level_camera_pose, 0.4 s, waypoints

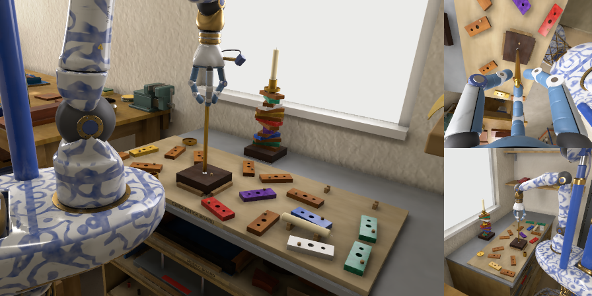R -28 223 961, 0 100 0, -81 0 -59, 23, tips 0 -20 146, 17 10 147, -17 10 147. Base. Camera 499, 2 36 93, 100 -5 0
R493556490500600500419500441023t500500500i500500500m500500500 B500500500

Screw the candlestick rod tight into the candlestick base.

R493556490500600500419500441009t500508501i493496500m506496500
